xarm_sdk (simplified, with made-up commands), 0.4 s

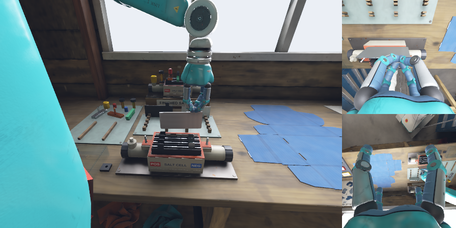R 418 29 480, 0 0 -100, 0 100 0, 126, tips 0 -73 123, 72 0 123, 0 72 123, -72 0 123. L 410 324 148, 0 1 -100, 100 8 0, 0, tips 0 6 122, 6 0 123, 0 -7 122, -7 0 122. Base. Head 53 28. Camera 132 72 324, 54 70 -47, 79 -61 0
right.set_servo_cartesian([417.8, 29.2, 480.0, -180.0, -0.1, 180.0])
right.set_gripper_position(850)
right.move_thumb(0.0, -72.6, 123.2)
right.move_index(72.4, 0.0, 123.3)
right.move_middle(0.0, 72.4, 123.3)
right.move_ring(-72.4, 0.0, 123.3)
left.set_servo_cartesian([409.5, 324.0, 147.6, 179.7, -0.6, 94.5])
left.set_gripper_position(0)
left.move_thumb(0.0, 5.7, 122.2)
left.move_index(6.0, 0.0, 122.6)
left.move_middle(0.0, -7.5, 121.9)
left.move_ring(-7.3, 0.0, 121.9)
base.move(0.0, 0.0, 0.0)
head.move(52.6, 28.0)

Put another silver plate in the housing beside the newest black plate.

right.set_servo_cartesian([417.9, 29.3, 480.4, -180.0, -0.2, 180.0])
right.move_middle(0.0, 72.3, 123.3)
left.set_servo_cartesian([379.9, 307.7, 142.1, 180.2, -0.5, 94.4])
left.move_thumb(0.0, -18.2, 103.3)
left.move_index(-28.1, 0.0, 90.4)
left.move_middle(0.0, 24.8, 92.6)
left.move_ring(24.8, 0.0, 92.6)
base.move(-0.3, 0.0, 0.0)
